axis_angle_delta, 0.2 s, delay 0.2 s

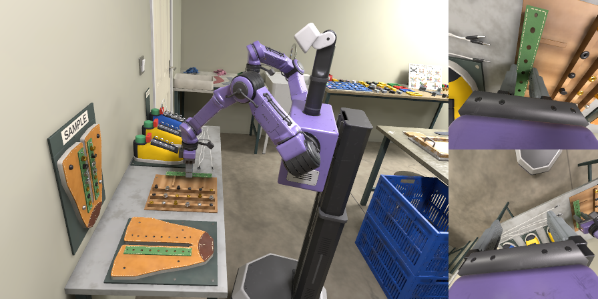R 326 -224 318, 0 0 -100, 0 100 0, 94. L 510 84 31, 0 0 -100, -28 96 0, 29. Base. Camera 141 1113 707, 19 -87 -45, -97 -25 8

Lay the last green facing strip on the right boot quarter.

right position: 0.0 0.0 0.0
left position: -0.7 5.4 2.7; rotation: -0.34 0.94 0.00 0.1; gripper: 0.0
base: 0.0 0.0 0.0
